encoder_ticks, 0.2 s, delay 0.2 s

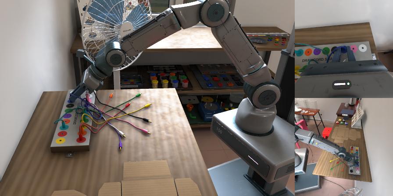R joints 25 33 6 88 -10 15 7, 729 -250 45, 66 -24 -71, -34 -94 0, 20. Torso joints 302. Camera 869 646 545, -38 -78 -50, -90 43 2
2332,2424,2119,3049,1940,2216,2123,20,302

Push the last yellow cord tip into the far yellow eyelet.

2333,2417,2120,3053,1941,2219,2123,19,303
